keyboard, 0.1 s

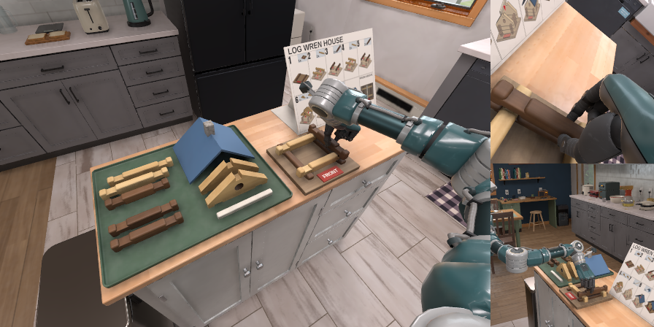R 277 468 542, -1 100 5, 88 -2 48, 8, tips 15 31 124, 15 62 125, 6 45 63, -10 42 56, -22 42 51. Base. Head -18 46. Camera 1448, 0 73 69, 100 0 0

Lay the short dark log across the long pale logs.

> f1 x8 thumb -1 0 -1 ring 1 1 -1
